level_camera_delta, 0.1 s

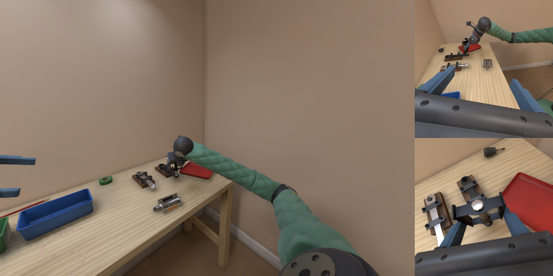R -169 377 740, -32 71 63, 89 0 45, 70. L -476 208 339, 75 34 57, 51 25 -82, 110. Camera 1284, 0 30 95, 100 -1 0

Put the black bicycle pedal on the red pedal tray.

R500496500500500500491 L500500500500500500500
